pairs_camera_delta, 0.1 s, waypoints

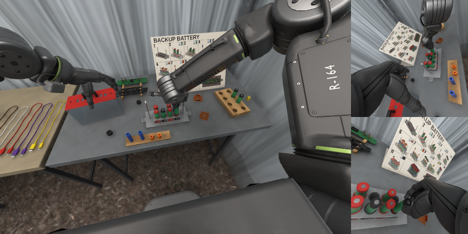R 5 -55 557, -1 59 81, 33 -76 56, 13, tips 13 26 104, 20 51 105, 4 52 105, -9 36 47, -18 36 43. L -234 -66 402, 0 60 80, -56 66 -50, 81, tips 13 10 103, 18 -89 104, 3 -90 105, -11 -90 102, -24 -88 86. Base. Camera 507, 0 -61 -80

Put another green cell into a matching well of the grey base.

R: position x=+0 y=+5 z=+7 grip=-13 thumb thumb_x=+1 thumb_y=+15 thumb_z=-5 index index_x=-1 index_y=-7 index_z=-2 middle middle_x=+0 middle_y=-8 middle_z=-4 ring ring_x=+1 ring_y=-1 ring_z=+1 little little_x=+1 little_y=-1 little_z=+0 | L: position x=+0 y=+0 z=+0 rotation rx=+0.1 ry=-0.2 rz=-0.2 | base forward=+0 left=+0 turn_left=+0.0
